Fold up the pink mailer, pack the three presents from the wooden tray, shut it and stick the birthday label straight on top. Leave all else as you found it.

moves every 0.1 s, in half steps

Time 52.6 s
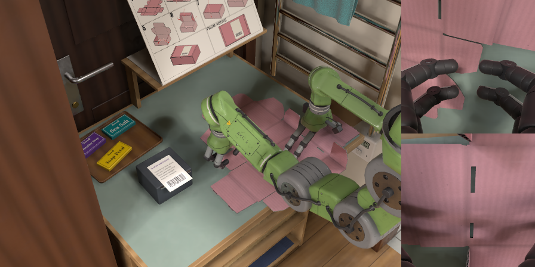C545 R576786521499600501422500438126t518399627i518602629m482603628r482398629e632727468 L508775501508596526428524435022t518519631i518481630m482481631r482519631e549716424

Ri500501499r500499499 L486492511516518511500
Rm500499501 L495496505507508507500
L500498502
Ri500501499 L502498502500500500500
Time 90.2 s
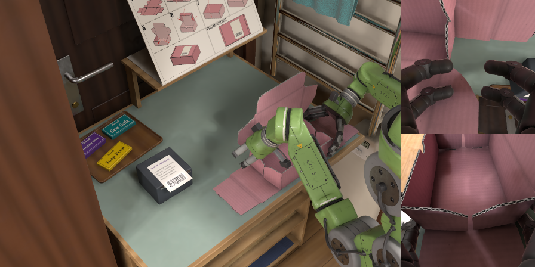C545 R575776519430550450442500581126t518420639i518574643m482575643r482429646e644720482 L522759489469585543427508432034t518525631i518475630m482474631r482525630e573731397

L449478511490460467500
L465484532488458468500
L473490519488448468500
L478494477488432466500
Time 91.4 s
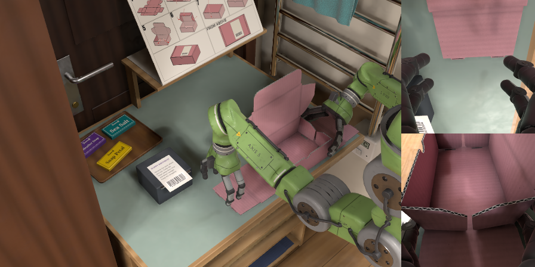C545 R575777519429550450442500582126t518420639i518574643m482574644r482428646e644721481 L504771468496600498557500418097t518555647i518442647m482442647r482557647e556716411

L501502496t500515501i500484500m500484500r500517500
L502500500500500500500t500509501i500489500
Lt500506500i500495500
Lt500504499
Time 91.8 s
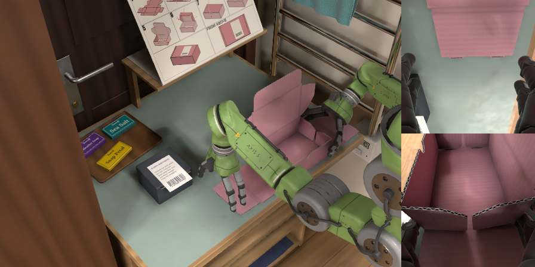C545 R575777519429550450442500582126t518420639i518574643m482574644r482428646e644721481 L504771468496600497558500419126t518572648i518426647m482426647r482574647e556716411

L502498498
hold
hold
hold
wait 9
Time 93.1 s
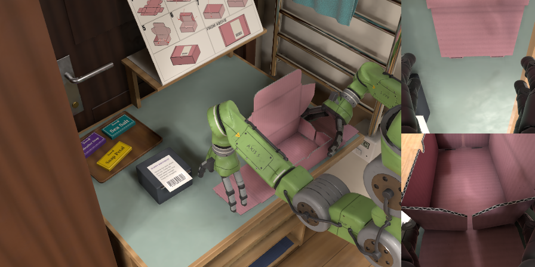C545 R575777519429550450442500582126t518420639i518574643m482574644r482428646e644720481 L504771468496600497558500419126t518574647i518426647m482426647r482574647e556716411

L510500486500494500500
R503506495500498502500 L516504477500490500500
R506504497495498507500 L513522482500492500500
R508504499490498514500 L505540493
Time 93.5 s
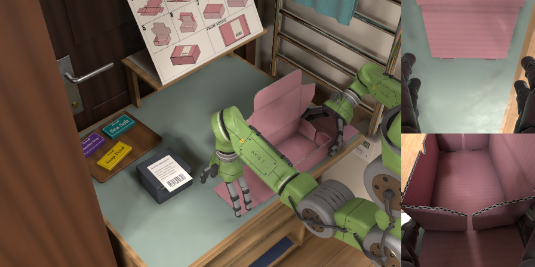C545 R575776519428546448442501581126t518420639i518573644m482574644r482428646e644720482 L506775464496600497562500422126t518574647i518426647m482426647r482574647e558717408

R509504503487500518500i500488504 L502546500
R509504503487500518500i500488504e501498518 L500536500t500497500i500503500m500503500r500497500e500522500
L502520498t500491500i500508500m500509500r500491500
R506502499 L502508498t500488500i500511500m500512500r500489500
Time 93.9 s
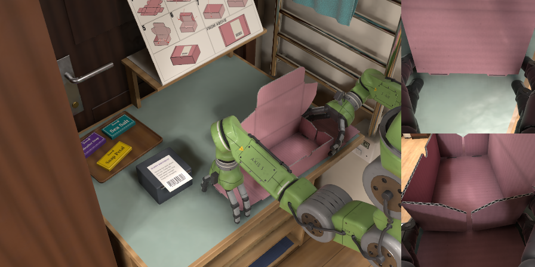C545 R576776519424535445442501581126t518420639i518573644m482574644r482428646e644720487 L506781464497600497562499422121t518568647i518432647m482432647r482568647e558721408

Lt500489500i500511500m500511500r500489500
Lt500502500i500498499m500510499r500490499
Lt500496503i500512503m500508502r500492502
Lt500486504i500526504m500519503r500481503
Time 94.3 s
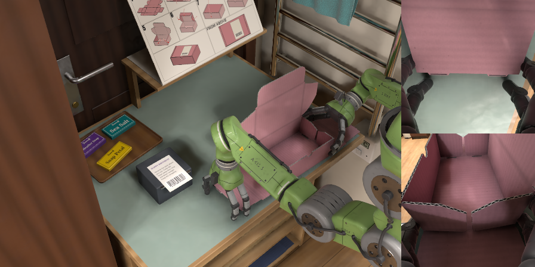C545 R576776519424535445442501581126t518420639i518573644m482574644r482428646e644720487 L506781464496600497562500422118t518568647i518434647m482444648r482556648e558721408

L502500500t500476504i500537503m500528502r500472502
L502500500i500534503m500525501
L504496499t500470501i500540500m500518498r500483498
L504488499t501473501i500539500m500503499r500498499
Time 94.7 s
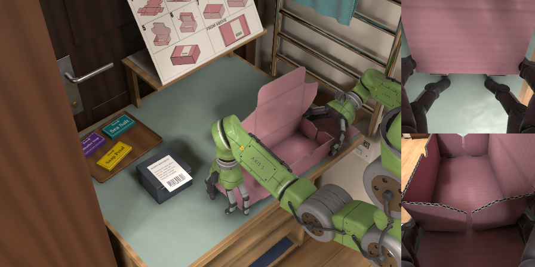C545 R576776519424535446442501582126t518420639i518573644m482574644r482428646e644720487 L506781464496600496562499422115t518566647i518435647m482468649r482531649e558721408

R499504494505498495500 L507474505t501475502i500536501m500504499r500497499
R497504492512498488500 L512460508t500481502i500529502m500495500r500506500
R496504490515498483500 L518448513504500497500t500485503i500522503m500489501r500512501
R496504490513498483500 L523440518507500495500t500488503i500517503m500483501r500517501
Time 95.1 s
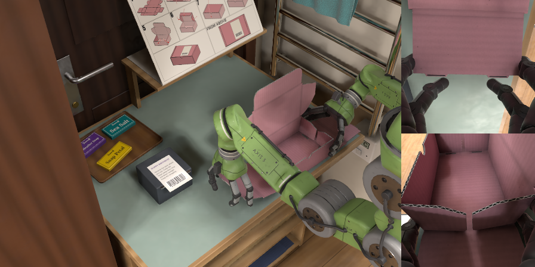C545 R575776519428547449443500582126t518420639i518574644m482574644r482428646e644720483 L509772467498600497563499422117t518567646i518434646m482463649r482538649e559718409

R497504492508498490500 L530440523509500492500t500491503i500514503m500483500r500517500
L535442526508502490500t500492502i500511502m500487499r500514499
L535452528510502488500t500493502i500509502m500490499r500510499
L533460527510502488500t500494502i500509502m500497500r500503500
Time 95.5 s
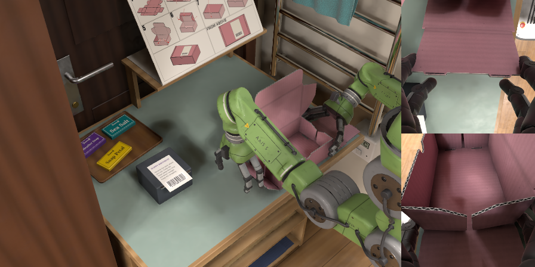C545 R575777519429549450443500582126t518420639i518573644m482574644r482428646e644720481 L516760473505600504563500422119t519568646i518433646m482447648r482554648e559712410

L523476516507502493500t500498501i500503501m500503500r500497500
L511490506505502495500t500501500i500499500m500505501r500495501
L504496501i500499500m500503500r500497500
L500496500t500502499i500499500m500500501r500500501
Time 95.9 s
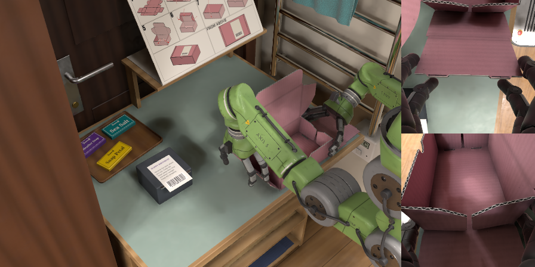C545 R575777519429550450442500582126t518420639i518573644m482574644r482428646e644720481 L518758474508599506563500422122t519570646i518432646m482450649r482550649e559710410

Lt500502499i500498500m500498500r500502500
R499504494502498500500 L500498498t500490501i500505501m500495498r500505498
L497494494498500502500t500484502i500511501m500502498r500499498
L488492488497500505500t500480502i500514501m500504498r500496498
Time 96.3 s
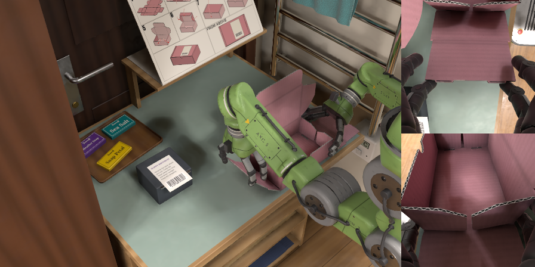C545 R575777519429550450442500581126t518420639i518573644m482574644r482428646e644720482 L518757474507600506562500422104t519559647i518438647m482449648r482552648e559710410

L469498475492500510500t500486500i500512500m500508499r500492499
L452504459487500517500i500512500m500503499r500497499
L445514453489500516500t500496500i500512500m500503500r500496500
L447522454492500512500t500496500i500505500m500502500r500497500
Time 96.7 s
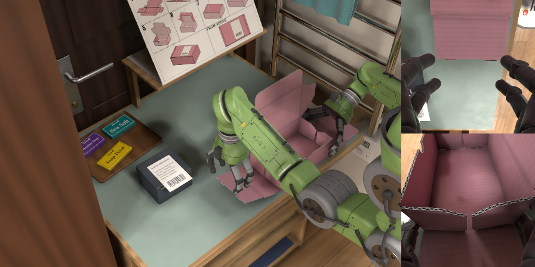C545 R575777519429550449442500581126t518420639i518573644m482574644r482428646e644720482 L507759466498600498562500422079t519548647i518452647m482455647r482547647e558711409

L457524465t500501500i500505500
L471520475t500499500
L485512486t500498500
Lt500495500i500508500m500509500r500492500
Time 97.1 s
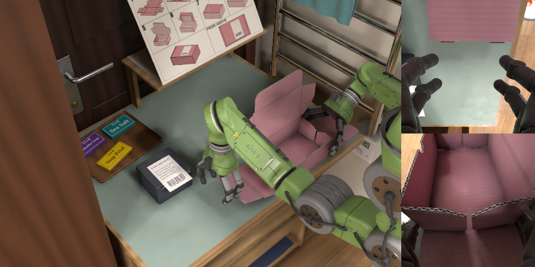C545 R575777519430550449442500581126t518420639i518573644m482574644r482428646e644720482 L502763461496600497562500422074t519545647i518455647m482456647r482544647e556713408

Lt500499500i500501500m500500499r500499500
Lt500499500m500499500r500501500
L502498498
hold
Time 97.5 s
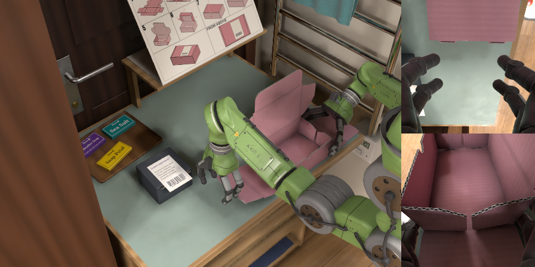C545 R575777519430550449442500581126t518420639i518573644m482574644r482428646e644720482 L502763461496600497562500422071t519544647i518457647m482457647r482543647e557713408

hold
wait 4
L503534493
L504566489500498500500
L502564489
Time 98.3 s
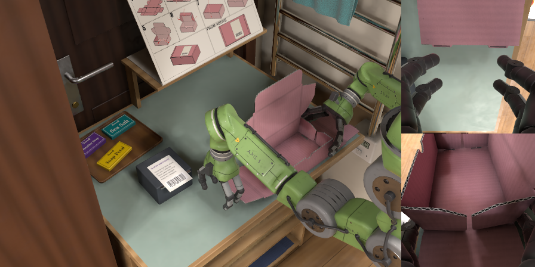C545 R575777519430550449442500581126t518420639i518573644m482574644r482428646e644720482 L503770460496600497563500422071t519544647i518456647m482457647r482544647e557716407

L504540497
L514516510
L525494518
L527480518
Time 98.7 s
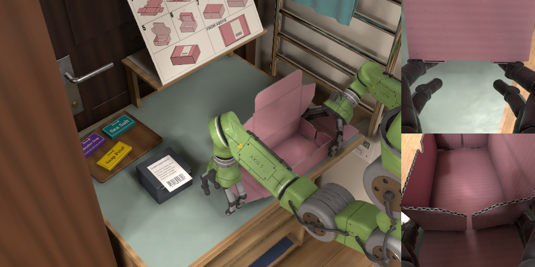C545 R575777519430550449442500581126t518420639i518573644m482574644r482428646e644720482 L504775461496600497563500422071t518544647i518456647m482457647r482544647e559718406

L525474514502500498500
L522474512
L520474511502502498500
R499504494 L522484510503522495500
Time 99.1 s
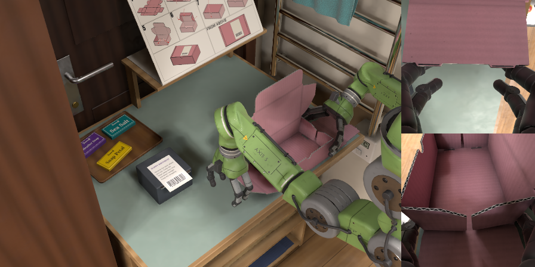C545 R575777519429550450442500581126t518420639i518573644m482574644r482428646e644720482 L509768464497600498562500422073t518544647i518455646m482457647r482544647e560716407

L522494510505548493500t500497496i500503497m500502496r500498496
L517498507505570493500t500493491i500505495m500508489r500492489
L510500500505586493500t500490486i500500501m500511484r500488484
L508502497509592494500t500490490i500503500m500506494r500493494
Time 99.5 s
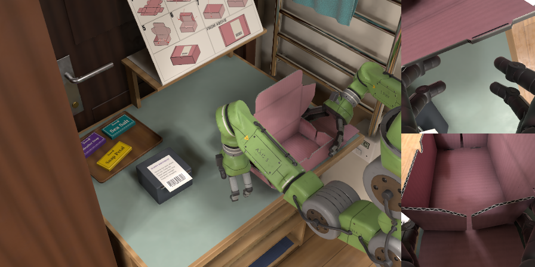C545 R575777519430550449441500581126t518420639i518573644m482574644r482428646e644720482 L513768466502600502519502402062t519537638i518458643m482465637r482535637e560717406

L506500499513594494500t500491499i500514496m500507502r500493502
L504502497515594493500t500491501i500527489m500514502r500487502
L500500500519592495500t500489499i500529487m500521496r500479496
L500500502524588500500i500518492
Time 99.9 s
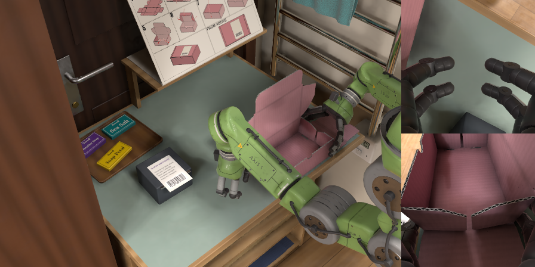C545 R575777519430550449441500581126t518420639i518573644m482574644r482427646e644720482 L513768466511599509453513413028t519524635i518481636m482478636r482522636e559720405

L503496508531576505500t500494496i500510487m500513486r500487486
L521486529536544508500t500509497i500481497m500485497r500515497
L541478548538508510500t500511499i500477498
L548474557541490511500i500473502m500481504
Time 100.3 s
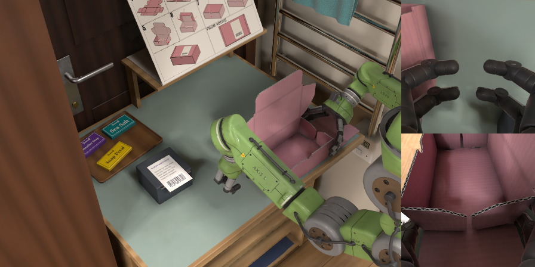C545 R575777519430550449441500581126t518420639i518573644m482573644r482427646e644720482 L518766473511595530426528439034t519527631i518477629m482477629r482523630e563725400

Rr500528506 L546476557542486511500i500481499m500492501
Rt500500501i500493503m500489504r500519505 L540482554542486511500i500488500
Rt500499503i500502501m500499502r500503502 L535490549541484513500
Ri500507499m500506499r500493498 L530502544535484516500t500500499i500498501
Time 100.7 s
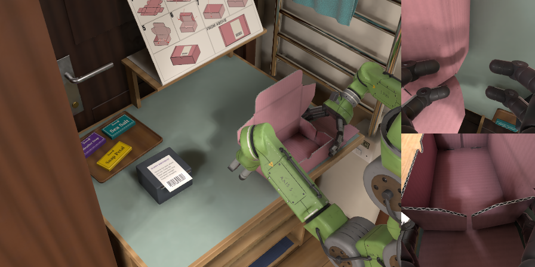C545 R575777519430550449441500581126t518420640i518573644m482574644r482427646e644720482 L525762484501584554428538442054t519531632i518461628m482470631r482530631e573731392

Ri500507498m500507498r500492496 L527512538530484519500i500501502
Rt500501502i500504499m500506498r500492497 L525512528527486518500i500503502
Ri500502500m500503499r500496498 L524510520526488512500i500504502
Rt500503502 L520516513520490509500i500503502
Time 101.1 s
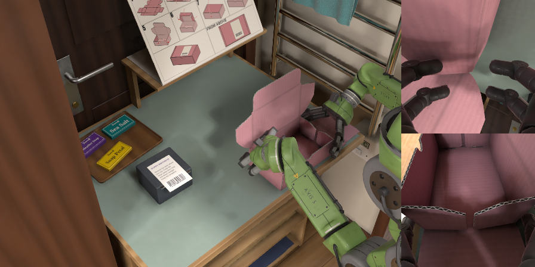C545 R575777518430550449442500581126t518417642i518584641m482581642r482418642e644720481 L531763493484568572430543443050t519531631i518465629m482469631r482530631e580736383

Ri500498501r500501500 L516524509511494506500i500502502
Ri500496502 L511528504505496503500i500502502
Rt500504501i500495502 L507528503
Ri500495502 L504526501498500502500i500502502
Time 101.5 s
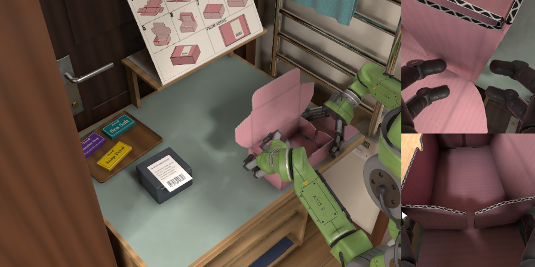C545 R575777518430550449442500581126t518418642i518584641m482581642r482419642e644720482 L533767495479563575430544443047t519531631i518468631m482469631r482530631e581737380

Ri500495502 L502522500
Rt500501501m500498501r500501501 L500512498498500502500
Rt500504502i500491504m500492503r500507503 L500504498
Rt500505502i500490504m500490504r500509503 Li500501500
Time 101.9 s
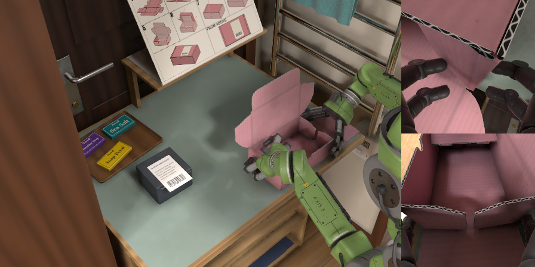C545 R575777518430550449442500581126t518419642i518582642m482581643r482419643e644720481 L534770495479564574430542443046t519531631i518469632m482469631r482530631e581737380

Rr500508503 Li500502499
hold
Rt500503502i500494503m500494502r500504502
Rt500503502
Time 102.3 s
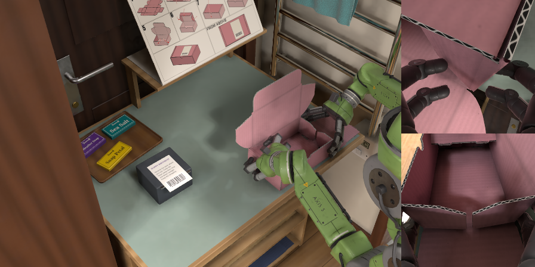C545 R575777519430550450442500581126t518422644i518578643m482575645r482426645e644720481 L534770495479564574430542443046t519531631i518469631m482469631r482530631e581737380

Rt500502501i500497502m500496502r500503501 Li500501499
Rt500501500i500498501m500499501r500500501 Lt500499500
Rt500499499i500500501m500501500r500498499e497488505 L500504498497500505500t500496500m500505500r500495500e498486502
Rt500498499i500501500m500501499r500497499 L500514500487502517500t500499500
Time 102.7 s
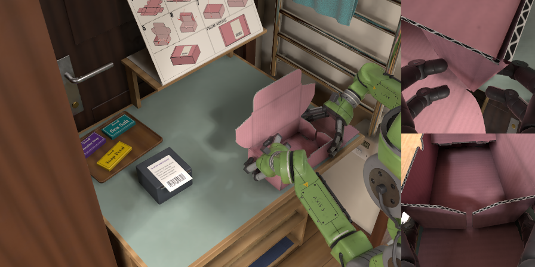C545 R575777519429550450442500581126t518422643i518579643m482576645r482425645e644720482 L533770495478564574430542443046t519531631i518469631m482470631r482530631e581737380

Rm500501499r500497498 L502522502478502526500t500502500i500501500m500505500r500495500
Rm500501499r500497498 L504526501477500530500t500498499i500503499m500503499r500497499
Rm500501500r500497499 L502524500477500530500t500495498i500506498m500504498r500496498
L502524500477500530500i500507498m500504498r500496498
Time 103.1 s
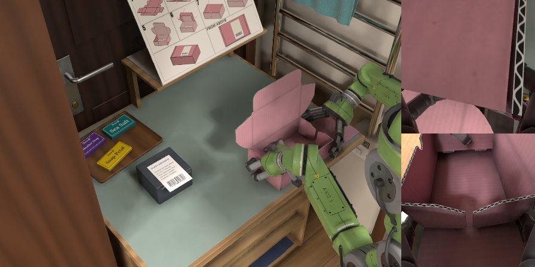C545 R575777518430550450442500581126t518419642i518582642m482578644r482422644e644719482 L534775495467569564423519439044t519529630i518469630m482475630r482525630e580736383

Rm500501499 L504520501476500528500t500496499i500506499
Rt500500501m500501500 L506516501478500526500t500497500i500505500m500503500r500496499
L504512501483500521500t500497500i500504500m500503500r500494499
Rm500501500 L502508500490500514500t500497500i500504499m500504499r500492498
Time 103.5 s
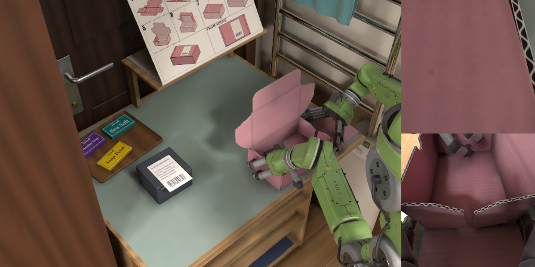C545 R575777518430550449442500581126t518417642i518582642m482579643r482420643e644719482 L533778495452571552422493438034t519525629i518475629m482479629r482525629e579736387

Rt500502501 L500502498497500505500t500497499i500504499r500490497
L497500494503500495500i500504499m500503499r500490497
L497498494510500486500t500498499i500505498m500503499r500490496
L495496493515500479500t500494499i500510497m500506498r500488497
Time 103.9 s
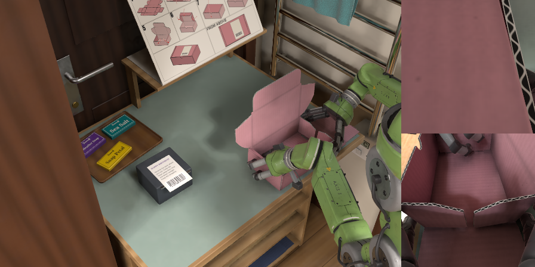C545 R575777518430550449442500581126t518417642i518582642m482579644r482420643e644719482 L533779495452571552422494437028t518521628i518477629m482483628r482521628e579736386

L495492493518502477500t500494499i500511497m500507498r500489497
L495490493520502476500t500493499i500511497m500507498r500489497
L495488495517500481500t500494498i500512495m500507498r500490496
L497490494512500488500t500493497i500511495m500508496
